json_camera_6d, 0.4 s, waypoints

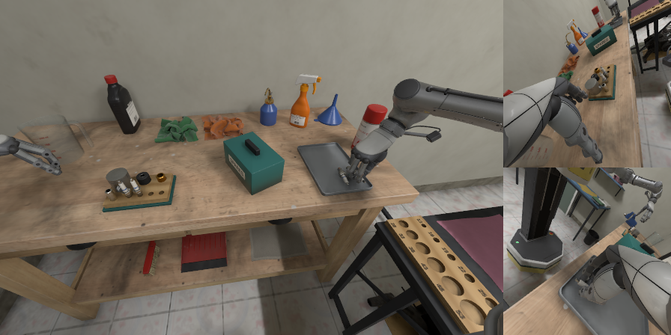R 340 27 637, 0 74 67, -91 28 -31, 7, tips 17 40 134, 26 63 135, 6 62 135, -11 47 60. L -536 32 476, 0 74 68, -73 46 -50, 104, tips 9 10 133, 25 -112 135, 6 -113 135, -11 -113 131. Base. Head -8 42. Camera 646, 0 -74 -67
{"right": {"position": [0.340, 0.027, 0.637], "rotation": [0.419, 0.613, -0.670, -0.908, 0.279, -0.313], "gripper": 0.007, "thumb": [0.017, 0.040, 0.134], "index": [0.026, 0.063, 0.135], "middle": [0.006, 0.062, 0.135], "ring": [-0.011, 0.047, 0.060]}, "left": {"position": [-0.536, 0.032, 0.476], "rotation": [0.683, 0.493, -0.539, -0.730, 0.462, -0.503], "gripper": 0.104, "thumb": [0.009, 0.010, 0.133], "index": [0.025, -0.112, 0.135], "middle": [0.006, -0.113, 0.135], "ring": [-0.011, -0.113, 0.131]}, "base": [0.000, 0.000, 0.000], "head": [-0.138, 0.734]}

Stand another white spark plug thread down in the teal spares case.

{"right": {"position": [0.341, 0.025, 0.635], "rotation": [0.419, 0.612, -0.670, -0.908, 0.279, -0.313], "gripper": 0.000, "thumb": [0.018, 0.056, 0.129], "index": [0.025, 0.056, 0.133], "middle": [0.006, 0.055, 0.132], "ring": [-0.012, 0.047, 0.060]}, "left": {"position": [-0.536, 0.032, 0.476], "rotation": [0.683, 0.493, -0.539, -0.730, 0.462, -0.503], "gripper": 0.104, "thumb": [0.009, 0.010, 0.133], "index": [0.025, -0.112, 0.135], "middle": [0.006, -0.113, 0.135], "ring": [-0.011, -0.113, 0.131]}, "base": [0.000, 0.000, 0.000], "head": [-0.138, 0.733]}
